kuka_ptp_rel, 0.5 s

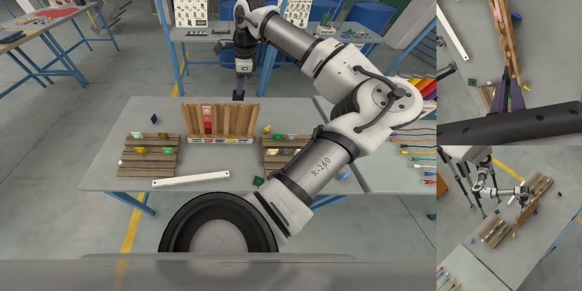R joints 59 109 -79 93 -70 99 -51, 744 -81 315, 0 0 -100, 100 -1 0, 7. Torso joints 663. Base. Head 0 54. Camera 243 0 645, 58 0 -81, 0 -100 0

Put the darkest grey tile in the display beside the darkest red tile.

PTP_REL {A1 -6.80, A2 -0.64, A3 -2.58, A4 1.26, A5 -0.79, A6 -2.77, A7 7.04}
GRIP(0.0)
